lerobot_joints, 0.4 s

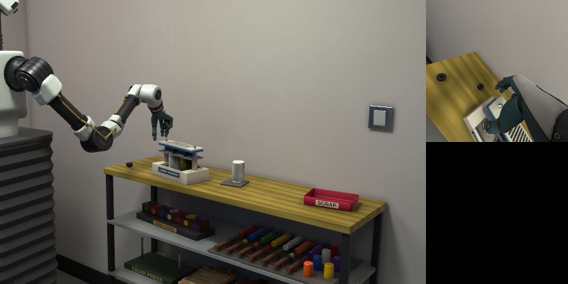R joints 34 16 94 21 -90 -6, 579 -307 170, 1 0 -100, 99 16 1, 77, tips 15 1 124, 24 93 125, 6 93 125, -10 40 66, -22 39 60. Torso joints 443. Base. Camera -1229 -1589 567, 86 48 -19, 49 -87 2
{"j1.pos": 33.8, "j2.pos": 15.9, "j3.pos": 94.0, "j4.pos": 21.3, "j5.pos": -90.1, "j6.pos": -6.2, "grip.pos": 80, "thumb_x.pos": 14.9, "thumb_y.pos": 0.9, "thumb_z.pos": 124.0, "index_x.pos": 23.9, "index_y.pos": 93.1, "index_z.pos": 125.2, "middle_x.pos": 6.3, "middle_y.pos": 93.2, "middle_z.pos": 125.3, "ring_x.pos": -9.7, "ring_y.pos": 40.4, "ring_z.pos": 65.7, "little_x.pos": -21.6, "little_y.pos": 39.0, "little_z.pos": 59.8, "t1.pos": 443.1, "forward.pos": 0.0, "left.pos": 0.0, "turn_left.pos": 0.0}

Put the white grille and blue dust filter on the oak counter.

{"j1.pos": 34.2, "j2.pos": 26.5, "j3.pos": 91.7, "j4.pos": 22.3, "j5.pos": -88.2, "j6.pos": 6.3, "grip.pos": 81, "thumb_x.pos": 14.9, "thumb_y.pos": 0.7, "thumb_z.pos": 124.0, "index_x.pos": 23.8, "index_y.pos": 92.7, "index_z.pos": 125.1, "middle_x.pos": 6.2, "middle_y.pos": 93.4, "middle_z.pos": 125.3, "ring_x.pos": -9.9, "ring_y.pos": 40.1, "ring_z.pos": 65.4, "little_x.pos": -21.4, "little_y.pos": 39.1, "little_z.pos": 60.0, "t1.pos": 443.1, "forward.pos": -0.1, "left.pos": 0.2, "turn_left.pos": 0.0}
